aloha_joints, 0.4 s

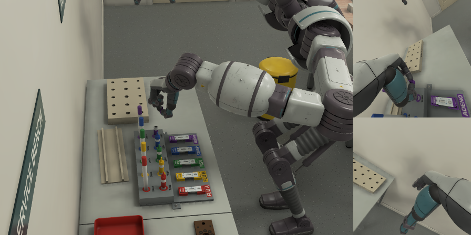R joints 142 52 -74 121 79 -96 66, 658 -160 283, 0 0 -100, 100 0 0, 119, tips 21 -14 152, 30 130 154, 6 130 155. L joints 132 80 -88 109 110 -59 -38, 684 388 102, 16 1 -99, -49 87 -6, 2, tips 24 -40 133, 27 -70 135, 9 -55 79. Torso joints 290. Camera 792 1739 1014, -10 -82 -57, -99 11 1
[2.298, 1.401, -1.537, 1.904, 1.924, -1.028, -0.664, 0.01, 0.024, -0.040, 0.133, 0.027, -0.070, 0.135, 0.009, -0.055, 0.079, 2.481, 0.916, -1.287, 2.112, 1.384, -1.677, 1.157, 1.00, 0.021, -0.014, 0.152, 0.030, 0.130, 0.154, 0.006, 0.130, 0.155, 0.290]

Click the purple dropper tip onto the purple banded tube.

[2.342, 1.386, -1.604, 1.803, 1.981, -1.049, -0.774, 0.00, 0.025, -0.048, 0.130, 0.028, -0.063, 0.132, 0.009, -0.055, 0.079, 2.486, 0.914, -1.285, 2.112, 1.387, -1.681, 1.158, 1.00, 0.021, -0.014, 0.152, 0.030, 0.130, 0.154, 0.006, 0.130, 0.155, 0.288]
